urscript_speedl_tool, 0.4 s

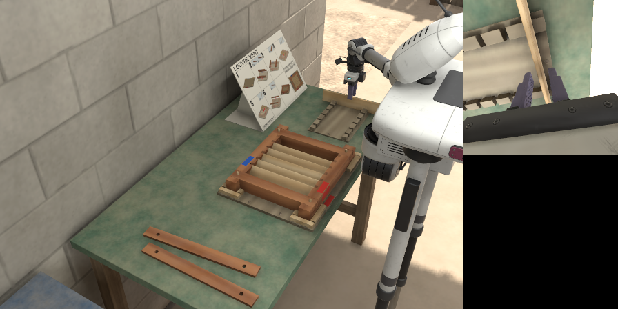R 479 1100 1855, 0 100 0, 54 0 84, 27. Base. Camera 1171, -2 60 80, 100 4 0

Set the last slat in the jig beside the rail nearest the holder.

speedl(in_tool([0.000, 0.000, 0.011, 0.00, 0.00, 0.00]), a=5)
rq_move(255)
set_base([0.000, 0.000, 0.000])
